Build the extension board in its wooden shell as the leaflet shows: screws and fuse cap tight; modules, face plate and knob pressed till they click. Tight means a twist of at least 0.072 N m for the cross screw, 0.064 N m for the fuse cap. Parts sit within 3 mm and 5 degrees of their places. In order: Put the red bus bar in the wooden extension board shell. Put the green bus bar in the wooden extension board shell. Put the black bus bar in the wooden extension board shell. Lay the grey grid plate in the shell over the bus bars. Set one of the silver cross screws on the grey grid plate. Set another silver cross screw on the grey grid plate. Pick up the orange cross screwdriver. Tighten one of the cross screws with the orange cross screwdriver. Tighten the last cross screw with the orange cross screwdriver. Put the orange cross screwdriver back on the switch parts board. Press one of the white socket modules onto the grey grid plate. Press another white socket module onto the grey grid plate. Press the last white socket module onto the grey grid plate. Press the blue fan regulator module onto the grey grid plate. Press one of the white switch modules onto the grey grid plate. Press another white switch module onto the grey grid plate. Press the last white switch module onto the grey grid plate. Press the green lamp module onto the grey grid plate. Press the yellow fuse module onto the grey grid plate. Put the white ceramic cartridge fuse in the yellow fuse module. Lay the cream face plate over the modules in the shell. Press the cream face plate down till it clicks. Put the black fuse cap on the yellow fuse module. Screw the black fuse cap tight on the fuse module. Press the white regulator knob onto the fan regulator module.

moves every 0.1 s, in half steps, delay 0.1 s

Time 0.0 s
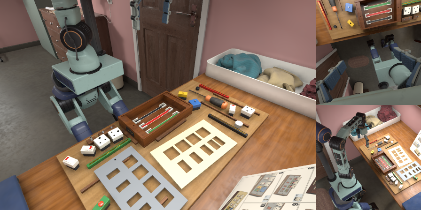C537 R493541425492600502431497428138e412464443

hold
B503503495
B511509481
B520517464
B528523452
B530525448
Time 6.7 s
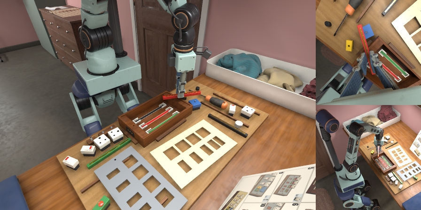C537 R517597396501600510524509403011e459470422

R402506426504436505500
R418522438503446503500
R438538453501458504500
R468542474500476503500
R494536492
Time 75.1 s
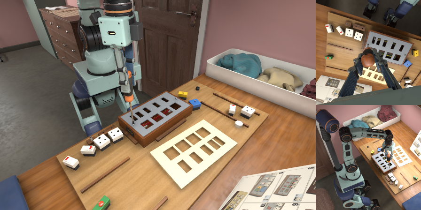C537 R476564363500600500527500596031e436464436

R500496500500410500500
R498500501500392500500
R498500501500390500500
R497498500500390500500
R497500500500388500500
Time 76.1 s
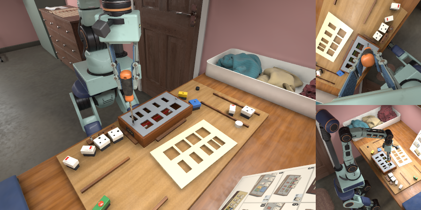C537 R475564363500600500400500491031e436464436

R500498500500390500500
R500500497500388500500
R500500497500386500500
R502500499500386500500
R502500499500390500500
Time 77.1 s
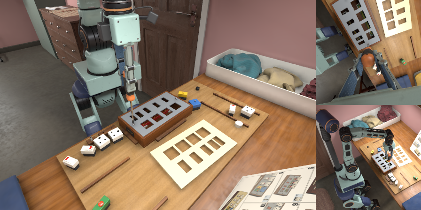C537 R475564362499600500569501428031e436464435

R501500502499396498500
R503506500499436498500
R500510500500478500500
R500508500
hold
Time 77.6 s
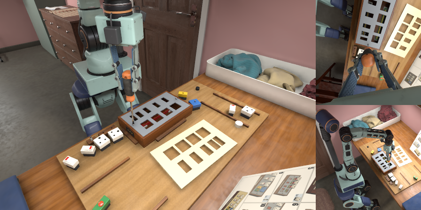C537 R476565362500600500596500470031e436464435

hold
R500504500500548500500
R499504498500596500500
R497504500500610500500
R498504501500612500500
R498504501500614500500
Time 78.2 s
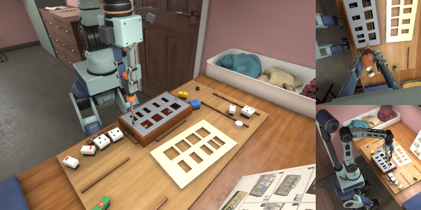C537 R475565362500600500557500418031e436464435

R498504501500616500500
R498504501500614500500
R498504501500614500500
R498504501502614499500
R498504501502614499500
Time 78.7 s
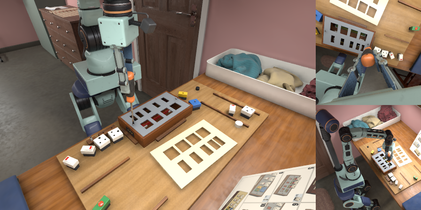C537 R475565363500600500455500410031e436464436

R500504503500616500500
R500504503500614500500
R500504503500614500500
R501504502502616499500
R501504502502612499500
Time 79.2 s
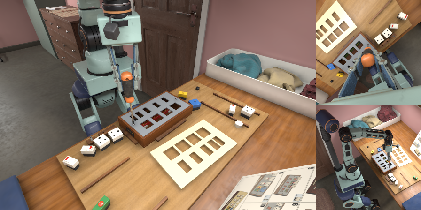C537 R475565363500600500400499497031e436464436

R501504502500612500500
R501504502500614500500
R501504502499614498500
R501504502500614497500
R503504500502614499500
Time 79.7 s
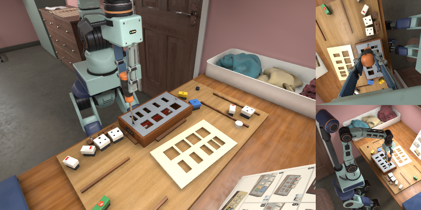C537 R475565363499600500440500580031e436464436

R502504499500614500500
R503502500500606500500
R500498500499568498500
R500492500499518498500
R500490500502458499500
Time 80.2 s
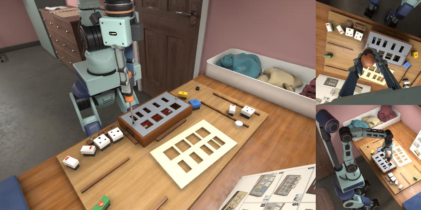C537 R476565363499600500528500596031e436464436

R498494501500410500500
R498500501500392500500
R498500501500388500500
R500500500500388500500
R498500501500388500500
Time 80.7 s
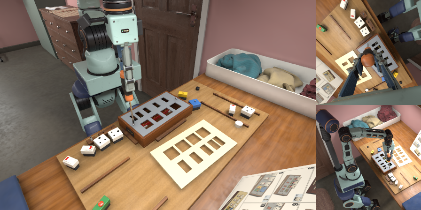C537 R475564363500600500444500583031e436464436

R497500500500388500500
R497498500500388500500
R499498498500390500500
R499500498500388500500
R499500498501388502500
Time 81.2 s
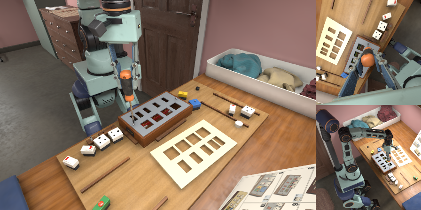C537 R475564363500600500400500502031e435464437

R500500497498388501500
R500500497500388500500
R500500500500388500500
R502500499500388500500
R502498499500388500500
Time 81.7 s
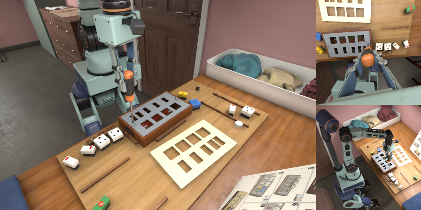C537 R475564363500600501450500413031e436464436

R502500499500388500500
R502500499500386500500
R502500499500388500500
R502500499499388498500
R500500500499388498500
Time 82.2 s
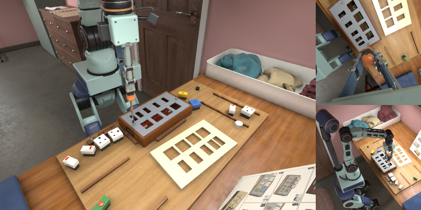C537 R475564362500600500561501421031e436464436

R501500502500396500500
R501506502500436500500
R500510500
R500508500
R500504500500500500500
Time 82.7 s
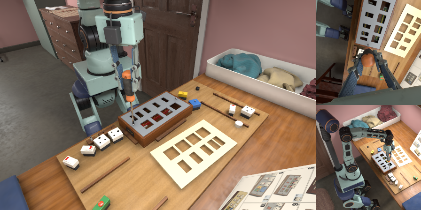C537 R476565362500600500595500470031e436464435

hold
hold
R500504500500548500500
R499504498500596500500
R499504498500612500500
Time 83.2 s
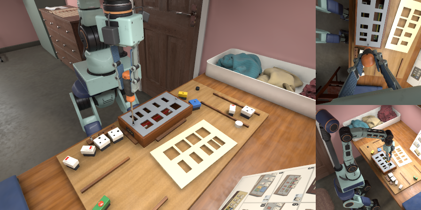C537 R475565362500600500580500440031e436464435

R497504500500614500500
R498504501500614500500
R498504501500614500500
R498504501500614500500
R498504501500614500500
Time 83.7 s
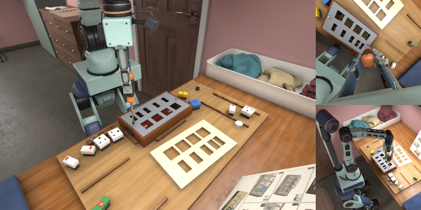C537 R475565362500600500485500401031e436464436

R498504501500614500500
R500504503500614500500
R500504503500614500500
R500504503502612499500
R501504502502614499500
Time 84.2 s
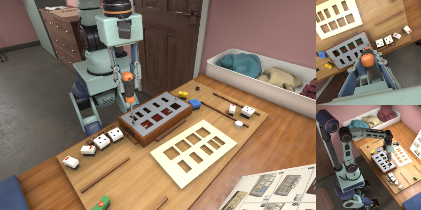C537 R475565363500600500406500465031e436464436

R501504502502616499500
R501504502502614499500
R501504502502614499500
R503504503500614500500
R503504503500614500500
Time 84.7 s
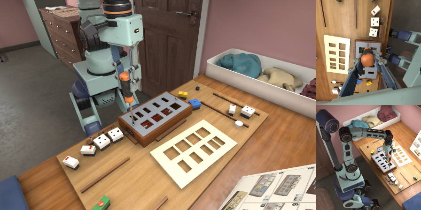C537 R475565363499600500418500557031e436464436

R501504502502616499500
R502504499502614499500
R503504500502614499500
R503504500500606500500
R501498502499568498500
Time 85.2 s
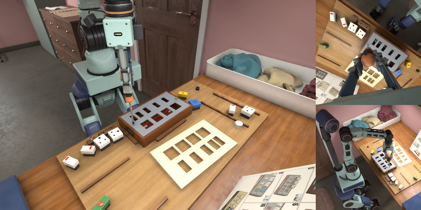C537 R476565363499600500519500598031e436464435

R500492500500518497500
R500490500502458499500
R500496500500412500500
R498500501500392500500
R498498501500388500500
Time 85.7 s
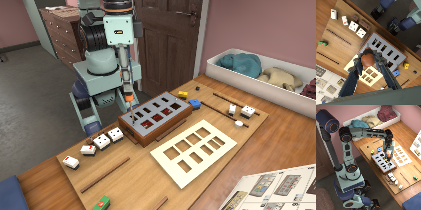C537 R476564363500600500474500596031e436464436

R498498501500388500500
R498500501500388500500
R497500500500388500500
R499500498500388500500
R499500498500388500500
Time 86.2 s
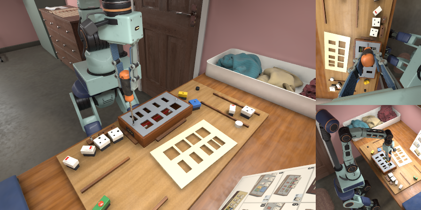C537 R475564363500600500406500534031e436464436

R499500498500388500500
R499500498500390500500
R499500498500388500500
R500500497500386500500
R500498497498388501500
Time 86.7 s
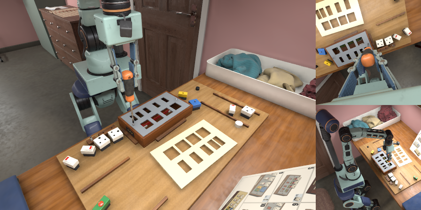C537 R475564363500600501433500425031e436464436

R502498499498390501500
R502500499500388500500
R502500499500388500500
R502500499500388500500
R501500502500388500500
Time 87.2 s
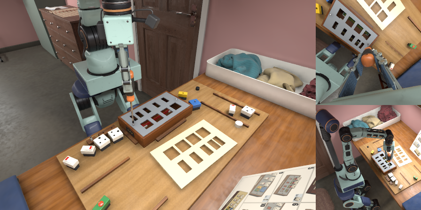C537 R475564362500600500523500403031e436464436

R500500500500388500500
R502500499500388500500
R503500500500398500500
R501506502500436500500
R498510501500478500500
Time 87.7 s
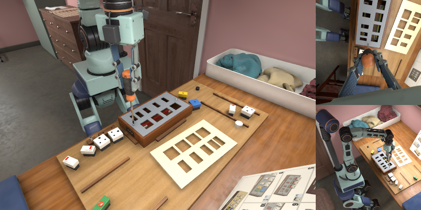C537 R476565362500600500595500469031e436464435

R500508500
R500504500500500500500
hold
hold
R499504498500548500500
R499504498500596500500
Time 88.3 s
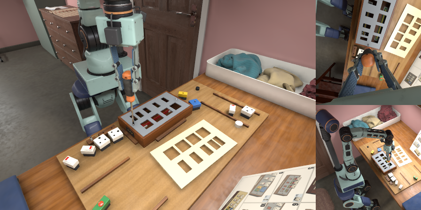C537 R476565362500600500591500458031e437464435

R497504500500614500500
R498504501500614500500
R498504501500614500500
R498504501500610500500
R498504501500590500500
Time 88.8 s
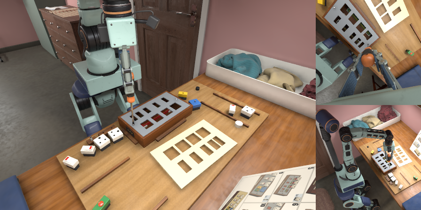C537 R475565362500600500518500402031e436464435

R498504501500572500500
R498504501501562502500
R500504500501558502500
R498504501500558500500
R500504503500558500500
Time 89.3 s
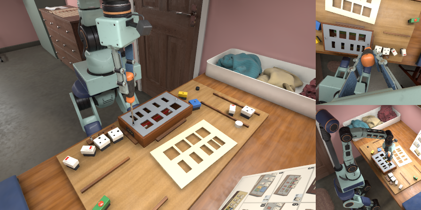C537 R475565362500600500450500413031e436464436

R500504503500560500500
R501504502501560502500
R500504500502560499500
R498504501502560499500
R500504503500560500500
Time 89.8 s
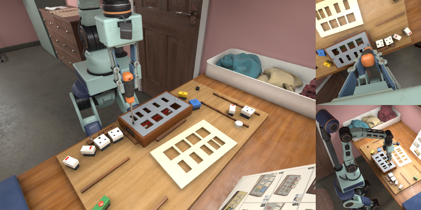C537 R475566363500600500415500447031e436464436

R501504502500558500500
R500500500500488500500
hold
hold
hold
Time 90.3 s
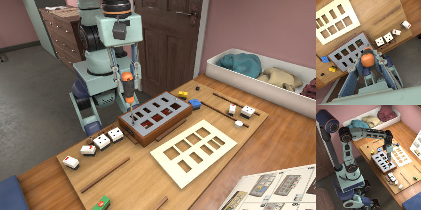C537 R475566363500600500410500456031e436464436

hold
R501484502500494500500
R507470505500484500500
R517472514500462500500
R529486525500440500500
R537494532500428500500
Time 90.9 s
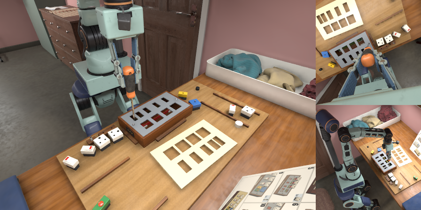C537 R477561364500600499417500444031e435464438

R538496533500424500500
R538498533502424499500
R538498533502422499500
R538498533500422500500
R538500533500424500500
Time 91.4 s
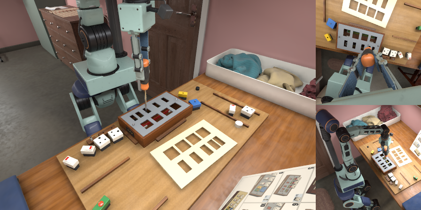C537 R488560374500600500483500402031e434464440

R538500533500422500500
R537500532502424499500
R538500533502424499500
R538500533500424500500
R537498535500422500500
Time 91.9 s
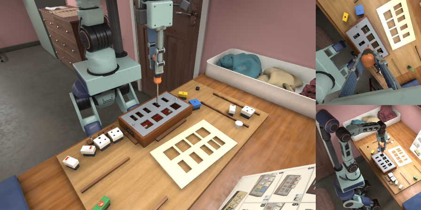C537 R499560384500600501554500416031e436464440

R537498535502422499500
R538500533500422497500
R538500533499424498500
R538500533500424500500
R537502532500424500500
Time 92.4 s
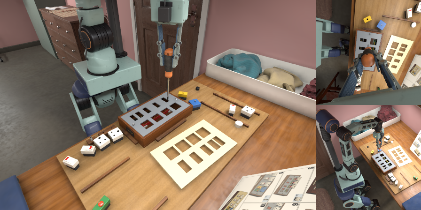C537 R508560392500600500595500468031e438464439

R533504530500430500500
R527504527499442498500
R520506517500458497500
R512508508502474499500
R505506503500488500500
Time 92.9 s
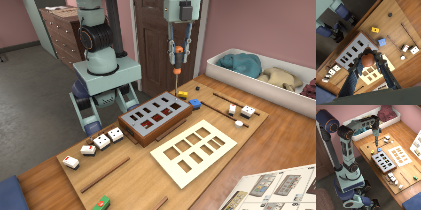C537 R517561400500600500596500528031e441464437

hold
R498498501500500500500
hold
R500500500
R500506500
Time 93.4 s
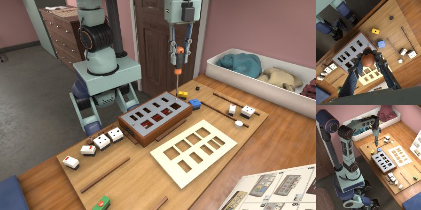C537 R517562400500600500595500531031e442464437

R500512503
R500514503
R498512501
R500508500
hold
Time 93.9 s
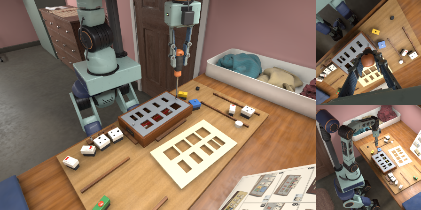C537 R517564400500600500595500531031e442464437

hold
R500504500500546500500
R500504500500594500500
R499504498500612500500
R499504498500614500500
